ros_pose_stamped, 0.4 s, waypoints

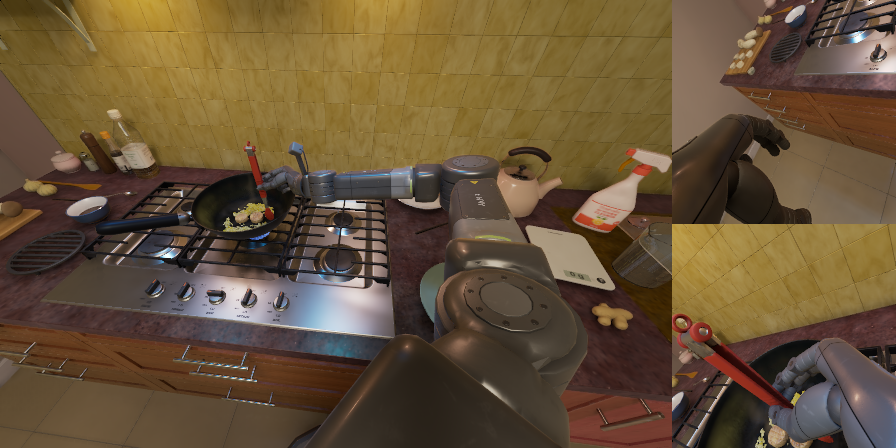R 615 -338 187, 67 64 -37, 67 -74 -5, 6, tips 15 35 124, 23 56 125, 7 57 124, -10 43 56, -22 42 51. L 384 292 223, 0 0 -100, -100 0 0, 68, tips 15 -5 125, 24 -88 125, 7 -89 126, -10 -41 66, -22 -39 59. Base. Head -46 42. Camera 50 -60 568, 52 -53 -67, -72 -70 0
right_pose: {position: {x: 0.6148, y: -0.3382, z: 0.1866}, orientation: {x: -0.777, y: -0.286, z: -0.515, w: 0.222}}
right_gripper: {position: 0.0065}
right_thumb: {thumb_x: 0.0146, thumb_y: 0.0347, thumb_z: 0.1241}
right_index: {index_x: 0.0229, index_y: 0.0557, index_z: 0.1252}
right_middle: {middle_x: 0.0065, middle_y: 0.0567, middle_z: 0.1242}
right_ring: {ring_x: -0.0102, ring_y: 0.0431, ring_z: 0.0561}
right_little: {little_x: -0.0218, little_y: 0.0417, little_z: 0.0507}
left_pose: {position: {x: 0.3837, y: 0.2923, z: 0.2233}, orientation: {x: -0.707, y: 0.707, z: 0.000, w: 0.001}}
left_gripper: {position: 0.0680}
left_thumb: {thumb_x: 0.0155, thumb_y: -0.0053, thumb_z: 0.1245}
left_index: {index_x: 0.0239, index_y: -0.0878, index_z: 0.1254}
left_middle: {middle_x: 0.0067, middle_y: -0.0887, middle_z: 0.1256}
left_ring: {ring_x: -0.0099, ring_y: -0.0407, ring_z: 0.0656}
left_little: {little_x: -0.0217, little_y: -0.0394, little_z: 0.0593}
base: {forward: 0.0000, left: 0.0000, turn_left: 0.000}
head: {pan: -0.801, tilt: 0.732}

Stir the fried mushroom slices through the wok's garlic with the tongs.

right_pose: {position: {x: 0.5796, y: -0.2889, z: 0.1907}, orientation: {x: -0.777, y: -0.286, z: -0.516, w: 0.222}}
right_gripper: {position: 0.0000}
right_thumb: {thumb_x: 0.0164, thumb_y: 0.0489, thumb_z: 0.1194}
right_index: {index_x: 0.0221, index_y: 0.0486, index_z: 0.1217}
right_middle: {middle_x: 0.0060, middle_y: 0.0503, middle_z: 0.1214}
right_ring: {ring_x: -0.0103, ring_y: 0.0434, ring_z: 0.0560}
right_little: {little_x: -0.0214, little_y: 0.0417, little_z: 0.0507}
left_pose: {position: {x: 0.3827, y: 0.2920, z: 0.2237}, orientation: {x: -0.707, y: 0.707, z: -0.001, w: 0.001}}
left_gripper: {position: 0.0682}
left_thumb: {thumb_x: 0.0154, thumb_y: -0.0056, thumb_z: 0.1245}
left_index: {index_x: 0.0239, index_y: -0.0880, index_z: 0.1254}
left_middle: {middle_x: 0.0066, middle_y: -0.0895, middle_z: 0.1256}
left_ring: {ring_x: -0.0099, ring_y: -0.0414, ring_z: 0.0657}
left_little: {little_x: -0.0216, little_y: -0.0395, little_z: 0.0587}
base: {forward: 0.0001, left: 0.0000, turn_left: 0.000}
